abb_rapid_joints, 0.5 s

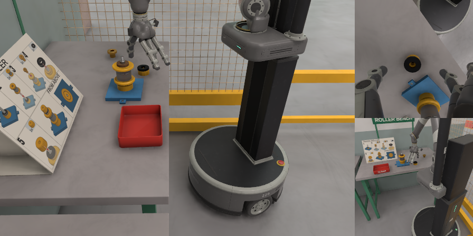R joints 26 26 18 114 -25 48 -128, 540 -88 934, 1 0 -100, -42 91 0, 135, tips 0 -81 176, 30 124 157, 0 78 179, -30 124 157. Torso joints 764. Camera 849 1088 1490, -31 -75 -59, -93 37 1
MoveAbsJ [26.0,26.2,18.5,114.2,-24.8,47.8,-127.6], vmax, fine, tool0;
g_MoveTo 135.4;
Set_thumb [0.0,-80.6,176.3];
Set_index [30.3,124.4,156.7];
Set_middle [0.0,78.1,178.7];
Set_ring [-30.3,124.4,156.8];
Set_torso [764.2];

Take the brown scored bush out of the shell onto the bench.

MoveAbsJ [20.1,24.6,20.6,102.3,-27.8,64.2,-127.7], vmax, fine, tool0;
g_MoveTo 103.1;
Set_thumb [0.0,-67.5,176.1];
Set_index [30.3,124.5,156.6];
Set_middle [0.0,57.2,178.3];
Set_ring [-30.3,124.5,156.7];
